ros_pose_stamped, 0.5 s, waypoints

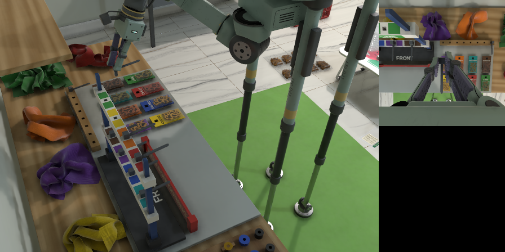R 696 22 1084, 40 2 -92, 3 -100 0, 13. Base. Camera 915 1002 1742, -31 -67 -68, -91 42 0
pose: {position: {x: 0.6956, y: 0.0224, z: 1.0844}, orientation: {x: -0.979, y: -0.014, z: -0.204, w: 0.005}}
gripper: {position: 0.0130}
base: {forward: 0.0000, left: 0.0000, turn_left: 0.000}

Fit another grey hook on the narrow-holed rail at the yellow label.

pose: {position: {x: 0.7238, y: 0.1545, z: 1.1204}, orientation: {x: -0.981, y: -0.017, z: -0.191, w: 0.007}}
gripper: {position: 0.0002}
base: {forward: -0.0001, left: 0.0000, turn_left: 0.000}
